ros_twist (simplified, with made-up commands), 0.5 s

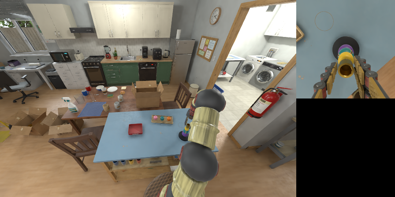R 362 -519 200, 0 1 -100, -94 -33 0, 37. Base. Camera 50 138 1000, 67 -42 -61, -53 -85 0

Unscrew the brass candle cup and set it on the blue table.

twist: {linear: {x: 0.001, y: 0.000, z: -0.001}, angular: {x: -0.01, y: 0.01, z: -0.19}}
gripper: {position: 0.041}
cmd_vel: {linear: {x: 0.000, y: 0.000}, angular: {z: 0.000}}
